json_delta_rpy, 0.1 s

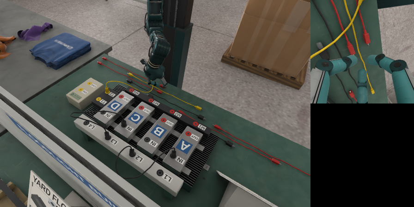R 244 158 77, -37 15 -91, -61 70 37, 24, tips 0 -20 152, 17 10 153, -17 10 153. Base. Camera 918 548 769, -57 -36 -74, -55 83 3

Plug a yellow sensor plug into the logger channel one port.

{"arm": {"position": {"x": -7.0, "y": -10.1, "z": -4.7}, "rotation": {"roll": -3.7, "pitch": 2.9, "yaw": 5.9}}}
